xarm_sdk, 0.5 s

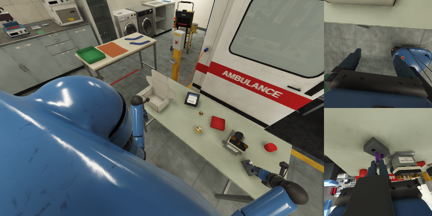R 531 -327 88, 50 14 -86, -26 96 0, 12. L 350 476 93, 13 9 -99, -14 -98 -11, 94. Base. Camera 87 48 827, 46 39 -80, 65 -76 0
right.set_servo_cartesian([530.7, -327.2, 88.4, 179.9, 31.0, -164.8])
right.set_gripper_position(109)
left.set_servo_cartesian([350.3, 475.6, 93.0, -173.7, -6.4, -8.8])
left.set_gripper_position(850)
base.move(0.0, 0.0, 0.0)

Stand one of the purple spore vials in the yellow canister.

right.set_servo_cartesian([530.7, -208.1, 103.5, 180.1, 31.3, -146.9])
right.set_gripper_position(91)
left.set_servo_cartesian([350.2, 475.9, 92.8, -173.7, -6.4, -8.8])
